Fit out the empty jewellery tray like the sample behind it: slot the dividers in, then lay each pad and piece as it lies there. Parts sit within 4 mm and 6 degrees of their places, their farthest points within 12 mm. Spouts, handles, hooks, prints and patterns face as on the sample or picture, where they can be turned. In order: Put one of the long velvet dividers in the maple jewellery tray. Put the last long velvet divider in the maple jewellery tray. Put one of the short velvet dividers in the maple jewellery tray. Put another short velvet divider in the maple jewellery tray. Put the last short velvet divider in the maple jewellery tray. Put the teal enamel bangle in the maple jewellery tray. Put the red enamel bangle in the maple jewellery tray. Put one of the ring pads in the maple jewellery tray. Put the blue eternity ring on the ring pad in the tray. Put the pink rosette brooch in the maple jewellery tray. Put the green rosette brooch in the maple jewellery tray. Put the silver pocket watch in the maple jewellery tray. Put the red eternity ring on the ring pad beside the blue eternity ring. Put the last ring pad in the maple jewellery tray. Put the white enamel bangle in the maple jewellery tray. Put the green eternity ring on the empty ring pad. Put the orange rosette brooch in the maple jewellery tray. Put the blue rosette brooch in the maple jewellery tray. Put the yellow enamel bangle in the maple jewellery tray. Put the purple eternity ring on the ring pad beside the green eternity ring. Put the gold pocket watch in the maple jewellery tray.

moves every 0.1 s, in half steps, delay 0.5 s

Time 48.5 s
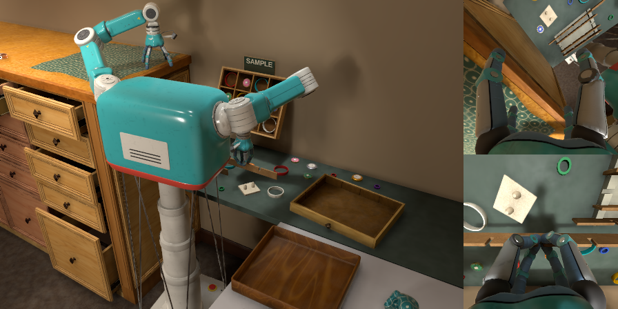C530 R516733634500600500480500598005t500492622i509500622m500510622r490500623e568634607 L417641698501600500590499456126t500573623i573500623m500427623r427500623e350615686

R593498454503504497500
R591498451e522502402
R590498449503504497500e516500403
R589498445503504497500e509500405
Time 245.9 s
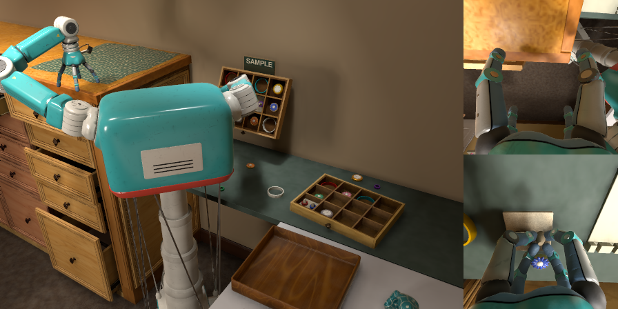C530 R453751700500600500403500474012t500484622i515500622m500510619r491500620e508661669 L349641639501600500597499525126t500573623i573500623m500427623r427500623e307614586

Rm500497498r503500498
hold
R496498493
R489498482
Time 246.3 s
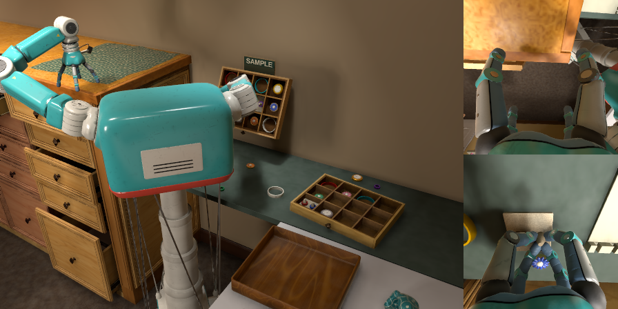C530 R453751700500600500403500474010t500485623i515500622m500508619r493500619e508661669 L349641639501600500597499525126t500573623i573500623m500427623r427500623e307614586

R483496472
R478496467
R478498467e489494501
R481498472e489494501
R489496482e494496500
R495496490
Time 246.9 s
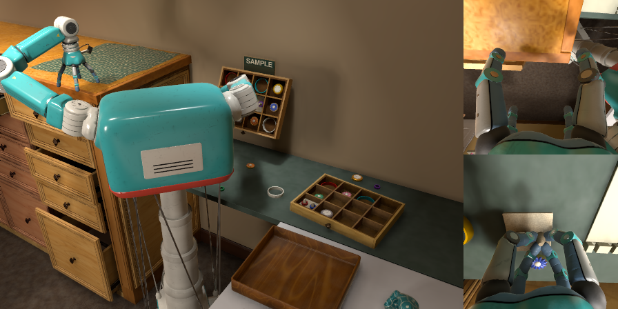C530 R452751698500600500403500474009t500485623i515500622m500508618r493500618e507661669 L349641639501600500597499525126t500573623i573500623m500427623r427500623e307614586

hold
hold
hold
hold
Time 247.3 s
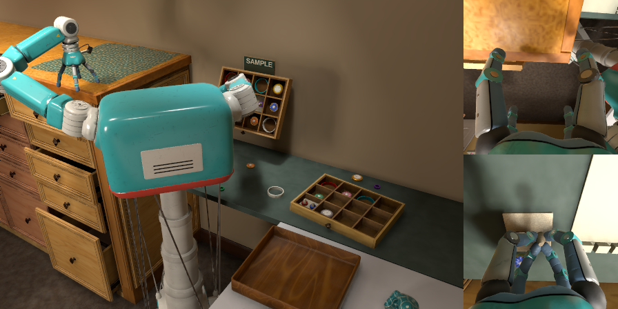C530 R448751692500600500403500474009t500485623i515500622m500508618r493500618e505660669 L349641639501600500597499525126t500573623i573500623m500427623r427500623e307614586

hold
Rt500506497i492499496m500498499r502500499
Rt500502499i498500499m500499500r501500500
Rt500499500i501500500m500501500r499500500
Rt500498500i502500500m500502500r498500500
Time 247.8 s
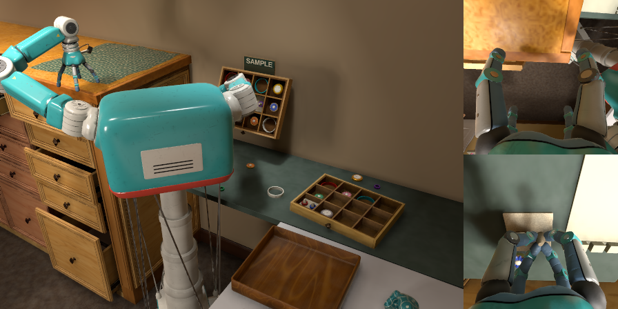C530 R447751691500600500403500474009t500485623i515500622m500508618r493500618e505660669 L349641639501600500597499525126t500573623i573500623m500427623r427500623e307614586

Rt500497500i503500500m500504500r496500500
Rt500497500
Ri502500500
Rm500503501r495500501
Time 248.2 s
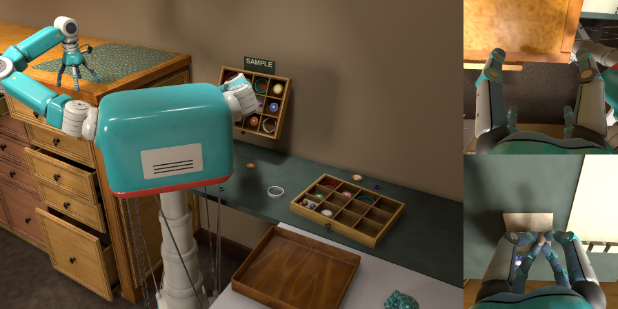C530 R447751691500600500403500474010t500484623i516500623m500508619r493500619e505660669 L349641639501600500597499525126t500573623i573500623m500427623r427500623e307614586

Rt500499500m500506503r493500503
Rt500499500i501500500m500507503r492500503
Rm500506503r494500503
Ri501500500m500504502r496500502
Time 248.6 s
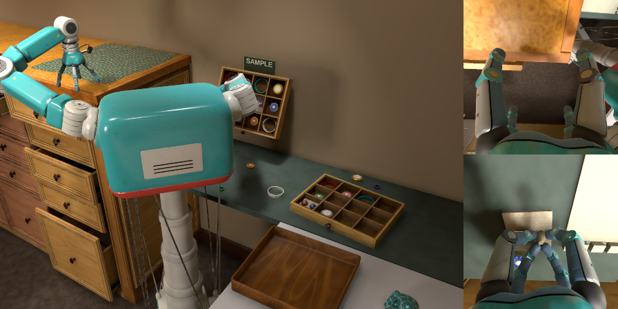C530 R447751691500600500403500474017t500481623i519500623m500511619r490500619e505660669 L349641639501600500597499525126t500573623i573500623m500427623r427500623e307614586

Rm500503501r497500501
hold
hold
R501482498
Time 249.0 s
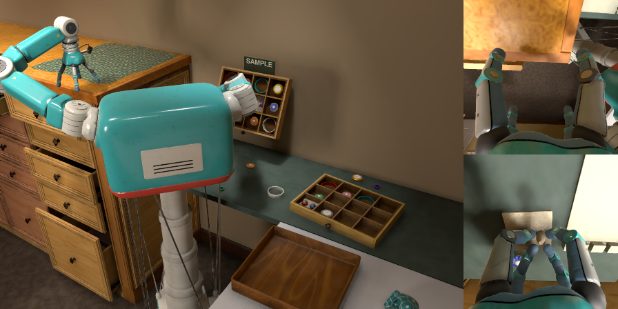C530 R447751691500600500403500474024t500480623i520500623m500517622r483500622e505660669 L349641639501600500597499525126t500573623i573500623m500427623r427500623e307614586

R501464498
R502446501
R504436501502500499500
R514450510512500493500
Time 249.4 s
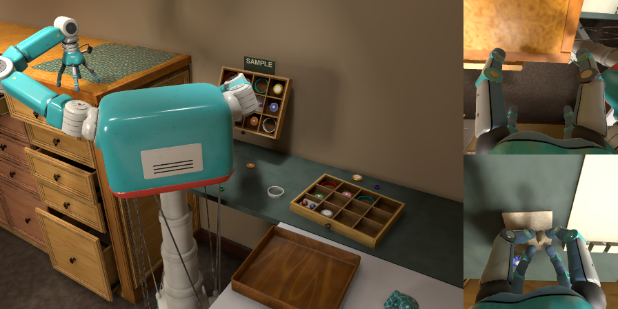C530 R447751691500600500403500474028t500479623i521500623m500520623r479500623e505660669 L349641639501600500597499525126t500573623i573500623m500427623r427500623e307614586

R521472521522498488500
R524492524523498486500
R521504521520500487500
R514516515515500492500
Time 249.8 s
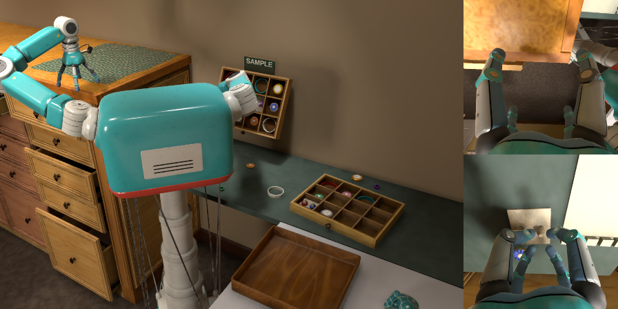C530 R447742691500600501403500474028t500479623i521500623m500521623r479500623e508654670 L349641639501600500597499525126t500573623i573500623m500427623r427500623e307614586

R507522506509500496500e490508499
R504516501e492506500
hold
hold
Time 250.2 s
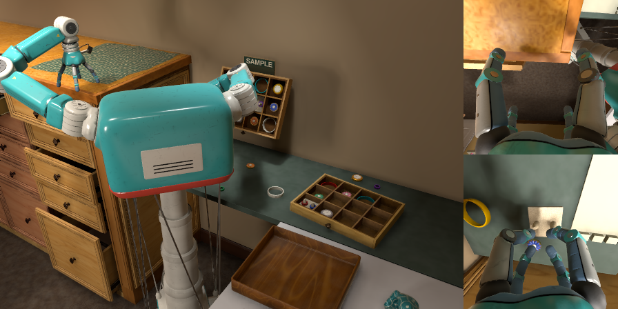C530 R452738696509598515404512474028t500479623i521500623m500521623r479500623e507650671 L349641639501600500597499525126t500573623i573500623m500427623r427500623e307614586

R501498498
hold
hold
R501498498501500498500
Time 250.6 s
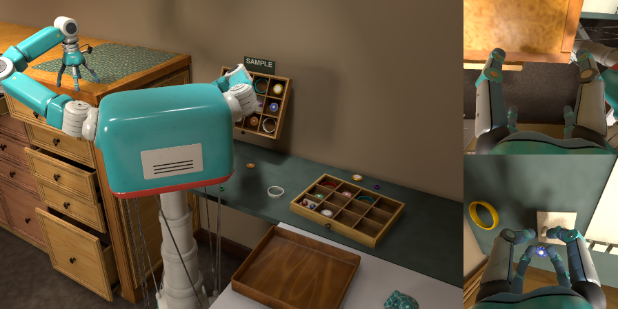C530 R453741698511597521405516475028t500479623i521500623m500521623r479500623e506651670 L349641639501600500597499525126t500573623i573500623m500427623r427500623e307615586

hold
hold
hold
R501514498500496500500t500502499i497500499m500497499r503500499
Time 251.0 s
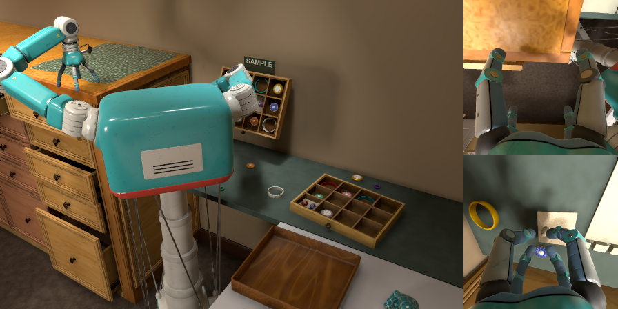C530 R453742698511597521405516475028t500479623i521500623m500521623r479500623e506651670 L349641639501600500597499525126t500573623i573500623m500427623r427500623e307614586

R501532498499492502500t500507497i489500496m500489496r511500496
R501534498t500503499i496500499m500496499r504500499
R502526499500498500500t500507497i489500495m500489495r511500495
R501514498t500497502i505500502m500505502r495500502
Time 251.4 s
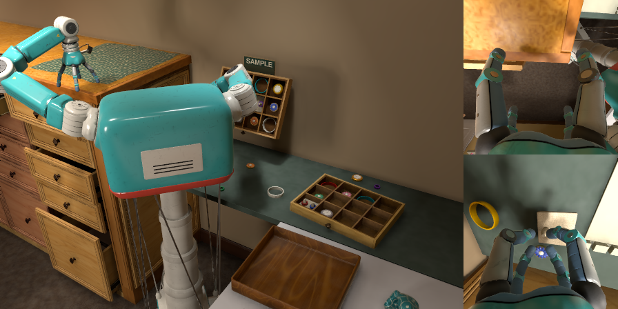C530 R453742698512597521405517475028t500479623i521500623m500521623r479500623e505651670 L349641639501600500597499525126t500573623i573500623m500427623r427500623e307614586

hold
Ri508500504m500508504r492500504
Ri504500502m500504502r496500502
R501494498r499500501
